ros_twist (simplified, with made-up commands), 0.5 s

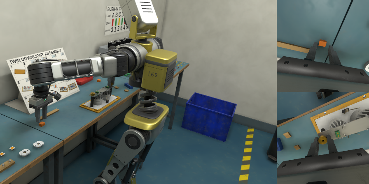R 307 -233 99, 0 0 -100, 16 99 0, 25. L 402 279 43, 0 0 -100, -3 100 0, 34. Base. Camera -421 1150 713, 33 -86 -38, -90 -41 13

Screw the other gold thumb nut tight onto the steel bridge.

right_twist: {linear: {x: 0.000, y: -0.001, z: 0.000}, angular: {x: 0.01, y: 0.00, z: -2.22}}
right_gripper: {position: 0.000}
left_twist: {linear: {x: 0.000, y: 0.000, z: 0.000}, angular: {x: 0.00, y: 0.00, z: 0.00}}
left_gripper: {position: 0.034}
cmd_vel: {linear: {x: 0.000, y: 0.000}, angular: {z: 0.000}}
